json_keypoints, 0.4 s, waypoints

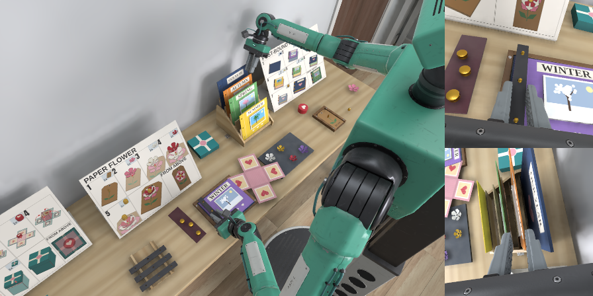R 698 -349 1072, -3 51 -86, 97 -19 -14, 18. L 450 228 853, 83 -16 -53, -19 -98 0, 19. Base. Camera 112 671 2068, 34 -48 -81, -80 -60 1
{"right": {"points": [701.0, -410.6, 1174.7, 679.1, -345.6, 1074.4, 716.0, -352.7, 1068.9]}, "left": {"points": [350.8, 247.5, 916.7, 446.9, 209.2, 852.7, 454.1, 247.4, 852.5]}, "base": [0.0, 0.0, 0.000]}

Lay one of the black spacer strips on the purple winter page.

{"right": {"points": [703.1, -393.3, 1141.8, 682.0, -328.5, 1041.3, 719.0, -335.6, 1036.1]}, "left": {"points": [350.9, 247.5, 896.2, 448.7, 218.3, 832.2, 452.5, 238.2, 832.1]}, "base": [-0.1, -0.1, 0.000]}
